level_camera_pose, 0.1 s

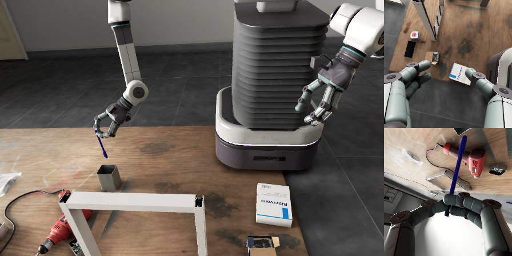R -414 527 846, -72 58 -37, 64 38 -67, 0, tips 0 -8 129, 12 1 128, -12 10 131. L 281 344 599, -52 85 -6, -5 4 100, 60, tips 0 39 145, 12 -38 146, -12 -38 146. Camera 838, -4 53 85, 100 7 0
R397632461428558463564538433000t500500500i500500500m500500500 L570586400448585494495504600060t500500500i500500500m500500500

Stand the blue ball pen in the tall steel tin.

R393639467424555465557529423000t500508494i500499499m500489494 Li500499500m500499500
